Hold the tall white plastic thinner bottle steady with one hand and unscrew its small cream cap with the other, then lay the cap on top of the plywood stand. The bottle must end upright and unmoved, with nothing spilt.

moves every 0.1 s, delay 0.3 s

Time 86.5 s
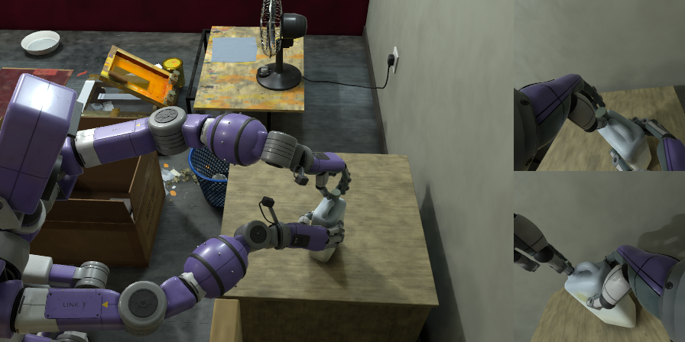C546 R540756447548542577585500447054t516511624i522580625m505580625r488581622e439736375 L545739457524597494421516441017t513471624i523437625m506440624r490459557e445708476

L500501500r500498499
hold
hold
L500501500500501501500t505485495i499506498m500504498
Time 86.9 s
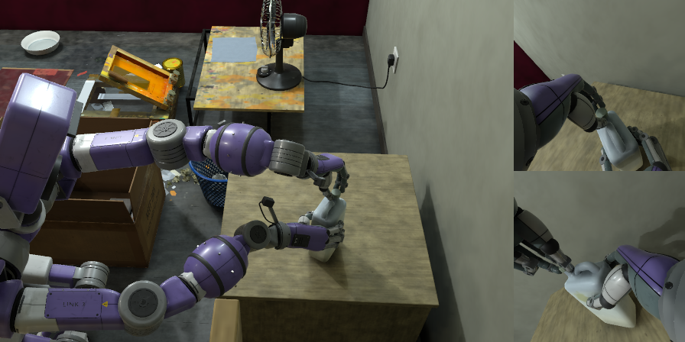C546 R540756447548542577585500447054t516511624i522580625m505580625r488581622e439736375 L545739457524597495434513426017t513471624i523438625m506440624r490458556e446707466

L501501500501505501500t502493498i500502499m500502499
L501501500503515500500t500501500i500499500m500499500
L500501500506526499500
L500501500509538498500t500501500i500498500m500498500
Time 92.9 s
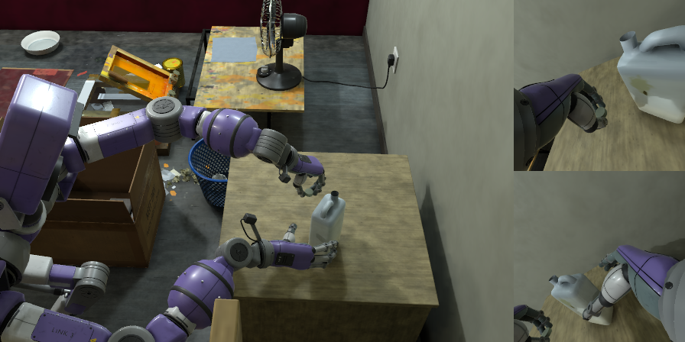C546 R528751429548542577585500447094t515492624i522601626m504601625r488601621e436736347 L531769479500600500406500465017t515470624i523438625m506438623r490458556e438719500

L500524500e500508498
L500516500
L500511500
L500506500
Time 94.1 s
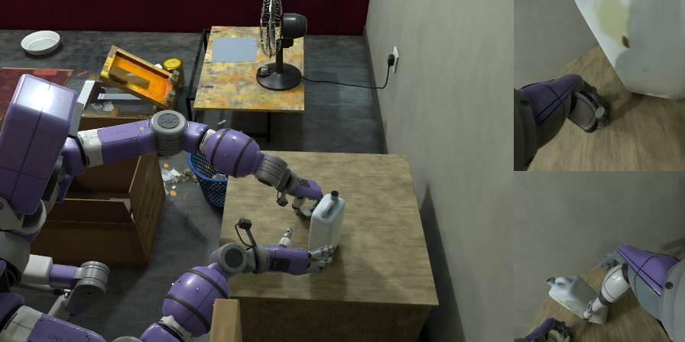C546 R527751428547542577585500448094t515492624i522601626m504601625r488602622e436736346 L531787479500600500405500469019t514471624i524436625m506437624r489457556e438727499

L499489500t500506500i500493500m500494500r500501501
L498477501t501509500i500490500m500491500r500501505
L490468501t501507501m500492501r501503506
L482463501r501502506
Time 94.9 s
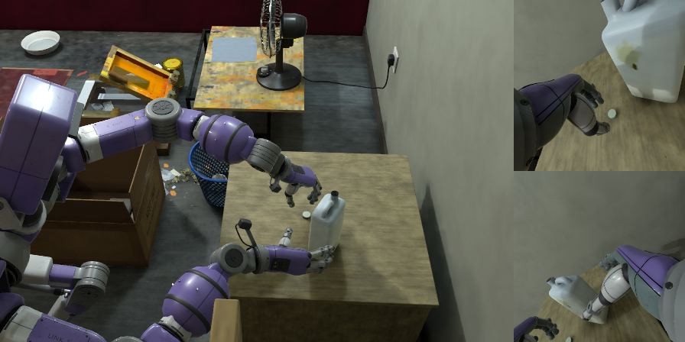C546 R527751428547542577585500448094t515492624i522601626m504601625r488602622e436736346 L525770479501600500405501469041t515482625i524425625m506426625r490460564e433719507

hold
hold
L499499500
hold
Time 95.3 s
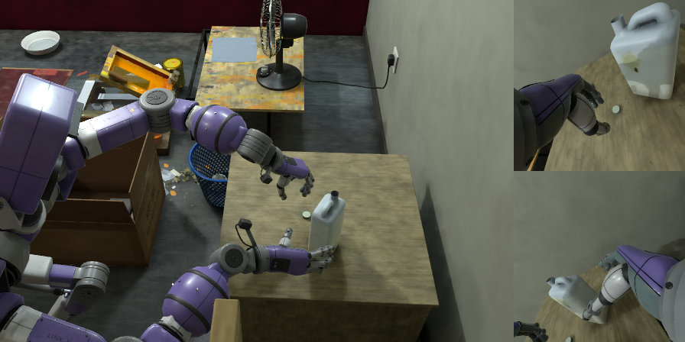C546 R527751428547542577585500448094t515492624i522601626m504601625r488602622e436736346 L521766480500600500405500469041t515482625i524425625m506425625r490460566e432717510

hold
hold
hold
hold
hold
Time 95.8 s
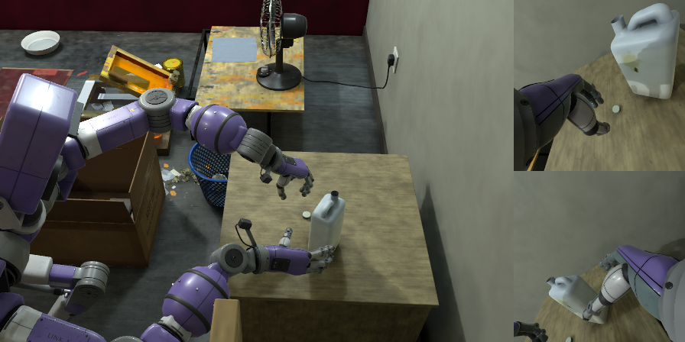C546 R527751428547542577585500448094t515492624i522601626m504601625r488602622e436736346 L521766480500600500405500469041t515482625i524425625m506425625r490460566e431717510

hold
hold
hold
hold
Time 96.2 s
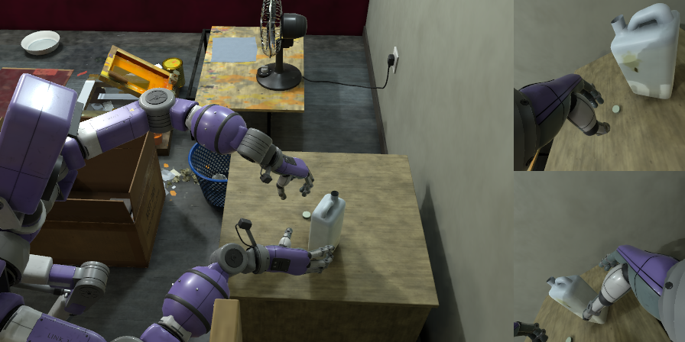C546 R527751428547542577585500448094t515492624i522601626m504601625r488602622e436736346 L521766480500600500405500469041t515482625i524425625m506425625r490460566e431717510

hold
hold
hold
hold
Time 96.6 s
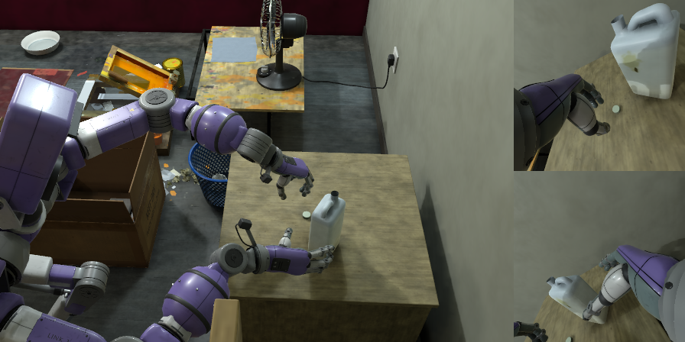C546 R527751428547542577585500448094t515492624i522601626m504601625r488602622e436736346 L521766480500600500405500469041t515482625i524425625m506425625r490460566e431717510

done
